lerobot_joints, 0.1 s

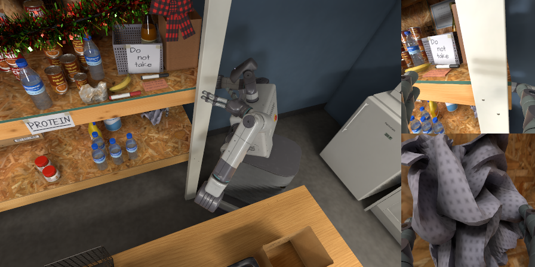R joints 90 14 -61 76 -138 88 -128, 758 -1 741, 44 0 -90, 90 -4 44, 126, tips 0 -75 146, 12 75 146, -12 77 145. L joints 76 84 44 126 -66 88 -70, 290 278 1293, 90 -43 -7, -44 -87 -23, 126, tips 0 75 145, 12 -74 147, -12 -74 147. Torso joints 79. Camera 104 1048 1937, 19 -62 -76, -91 -40 10
{"right_j1.pos": 89.6, "right_j2.pos": 14.3, "right_j3.pos": -61.5, "right_j4.pos": 75.6, "right_j5.pos": -138.1, "right_j6.pos": 87.9, "right_j7.pos": -127.7, "right_grip.pos": 100, "right_thumb_x.pos": 0.0, "right_thumb_y.pos": -75.0, "right_thumb_z.pos": 145.6, "right_index_x.pos": 11.5, "right_index_y.pos": 74.9, "right_index_z.pos": 146.2, "right_middle_x.pos": -11.5, "right_middle_y.pos": 77.1, "right_middle_z.pos": 145.2, "left_j1.pos": 75.6, "left_j2.pos": 84.4, "left_j3.pos": 43.9, "left_j4.pos": 126.5, "left_j5.pos": -65.7, "left_j6.pos": 87.7, "left_j7.pos": -70.2, "left_grip.pos": 100, "left_thumb_x.pos": 0.0, "left_thumb_y.pos": 75.2, "left_thumb_z.pos": 145.4, "left_index_x.pos": 11.5, "left_index_y.pos": -74.1, "left_index_z.pos": 146.5, "left_middle_x.pos": -11.5, "left_middle_y.pos": -74.1, "left_middle_z.pos": 146.5, "t1.pos": 78.5}

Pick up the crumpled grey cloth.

{"right_j1.pos": 88.6, "right_j2.pos": 15.2, "right_j3.pos": -62.9, "right_j4.pos": 81.4, "right_j5.pos": -136.6, "right_j6.pos": 88.9, "right_j7.pos": -128.0, "right_grip.pos": 95, "right_thumb_x.pos": 0.0, "right_thumb_y.pos": -74.9, "right_thumb_z.pos": 145.6, "right_index_x.pos": 11.5, "right_index_y.pos": 73.6, "right_index_z.pos": 146.8, "right_middle_x.pos": -11.5, "right_middle_y.pos": 72.1, "right_middle_z.pos": 147.6, "left_j1.pos": 75.6, "left_j2.pos": 84.4, "left_j3.pos": 43.9, "left_j4.pos": 126.4, "left_j5.pos": -65.7, "left_j6.pos": 87.8, "left_j7.pos": -70.2, "left_grip.pos": 100, "left_thumb_x.pos": 0.0, "left_thumb_y.pos": 75.2, "left_thumb_z.pos": 145.4, "left_index_x.pos": 11.5, "left_index_y.pos": -74.1, "left_index_z.pos": 146.5, "left_middle_x.pos": -11.5, "left_middle_y.pos": -74.1, "left_middle_z.pos": 146.5, "t1.pos": 78.4}
